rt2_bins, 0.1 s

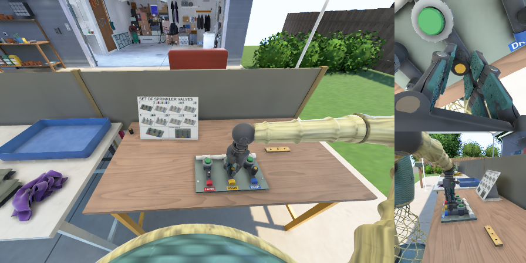R 503 -179 99, 0 0 -100, -74 -67 0, 24. Base. Head 0 41. Camera 135 -1 662, 76 -1 -65, -1 -100 0

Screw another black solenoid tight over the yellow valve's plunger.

0 128 128 128 128 128 114 214 128 128 128 128 128
